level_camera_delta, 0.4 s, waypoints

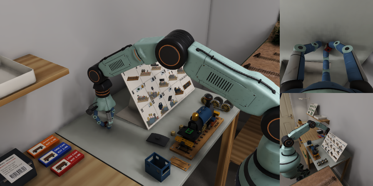R -169 726 941, 1 100 0, -45 1 89, 20, tips 0 -23 147, 15 8 148, -14 7 148. Base. Camera 744, -2 52 85, 100 3 0

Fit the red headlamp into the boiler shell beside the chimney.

R507479497500493500485t500500500i495499498m506499498 B500500500
